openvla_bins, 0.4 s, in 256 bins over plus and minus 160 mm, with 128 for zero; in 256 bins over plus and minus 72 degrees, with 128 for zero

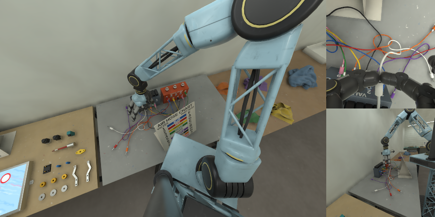R -133 7 756, -5 59 81, -81 45 -38, 0, tips 0 -14 158, 30 96 176, 0 8 160, -30 96 176. Camera 866, 0 -46 -89

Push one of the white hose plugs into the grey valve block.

194 107 171 120 136 148 1 128 128 128 128 128 128 128 128 128 128 128 128
